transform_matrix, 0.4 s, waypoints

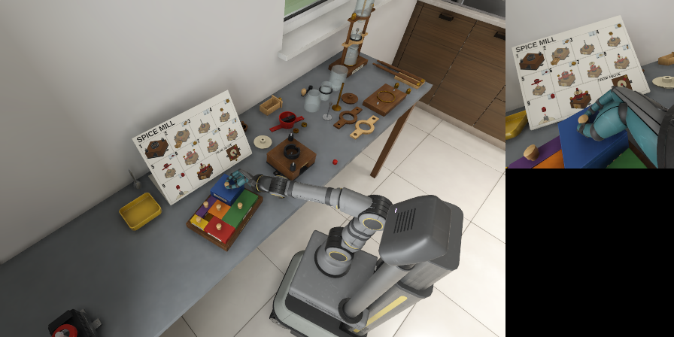R 521 27 940, 68 54 -49, 62 -79 -2, 6, tips 13 26 104, 13 52 105, 6 38 52. Base. Camera 130 553 1856, 29 -54 -79, -89 -46 -1
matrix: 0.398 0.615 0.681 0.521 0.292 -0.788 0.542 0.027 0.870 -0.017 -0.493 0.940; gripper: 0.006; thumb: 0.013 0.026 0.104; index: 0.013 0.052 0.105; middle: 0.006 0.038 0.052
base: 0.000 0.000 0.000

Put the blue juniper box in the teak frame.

matrix: 0.398 0.615 0.680 0.517 0.295 -0.788 0.540 0.033 0.868 -0.014 -0.495 0.937; gripper: 0.000; thumb: 0.013 0.034 0.102; index: 0.014 0.044 0.103; middle: 0.006 0.038 0.053
